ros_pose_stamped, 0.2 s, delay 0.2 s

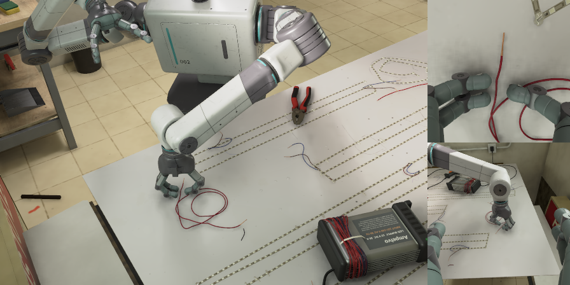R 437 -134 329, 66 65 -37, 71 -71 0, 126, tips 0 -75 146, 12 74 147, -12 74 147. L 632 50 5, 0 0 -100, -20 98 0, 16, tips 0 17 129, 12 -16 131, -12 -16 131. Camera 1434 401 875, -74 -23 -63, -24 97 -7
right_pose: {position: {x: 0.4368, y: -0.1340, z: 0.3291}, orientation: {x: -0.766, y: -0.317, z: -0.517, w: 0.213}}
right_gripper: {position: 0.1261}
right_thumb: {thumb_x: 0.0000, thumb_y: -0.0749, thumb_z: 0.1456}
right_index: {index_x: 0.0115, index_y: 0.0736, index_z: 0.1467}
right_middle: {middle_x: -0.0115, middle_y: 0.0736, middle_z: 0.1467}
left_pose: {position: {x: 0.6316, y: 0.0501, z: 0.0046}, orientation: {x: -0.100, y: 0.995, z: -0.001, w: 0.001}}
left_gripper: {position: 0.0159}
left_thumb: {thumb_x: 0.0000, thumb_y: 0.0172, thumb_z: 0.1293}
left_index: {index_x: 0.0115, index_y: -0.0157, index_z: 0.1308}
left_middle: {middle_x: -0.0115, middle_y: -0.0158, middle_z: 0.1308}

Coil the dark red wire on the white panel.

right_pose: {position: {x: 0.4372, y: -0.1342, z: 0.3290}, orientation: {x: -0.766, y: -0.317, z: -0.517, w: 0.212}}
left_pose: {position: {x: 0.6313, y: 0.0499, z: 0.0032}, orientation: {x: -0.100, y: 0.995, z: -0.001, w: 0.000}}
left_gripper: {position: 0.0036}
left_thumb: {thumb_x: 0.0000, thumb_y: 0.0112, thumb_z: 0.1293}
left_index: {index_x: 0.0115, index_y: -0.0087, index_z: 0.1307}
left_middle: {middle_x: -0.0115, middle_y: -0.0088, middle_z: 0.1308}
